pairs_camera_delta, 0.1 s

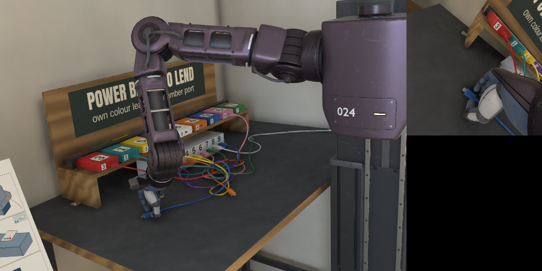R -128 194 1071, 8 95 29, -51 -21 84, 11, tips 15 23 91, 14 56 92, 6 36 62, -8 34 55, -18 33 50. Base. Camera 1322, -9 -95 -29

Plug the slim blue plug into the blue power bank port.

position x=+1 y=+5 z=+2 rotation rx=-0.1 ry=-0.1 rz=+0.0 thumb thumb_x=+0 thumb_y=+0 thumb_z=+0 index index_x=+0 index_y=+0 index_z=+0 middle middle_x=+0 middle_y=+0 middle_z=+0 ring ring_x=+0 ring_y=+0 ring_z=+0 little little_x=+1 little_y=+0 little_z=-1
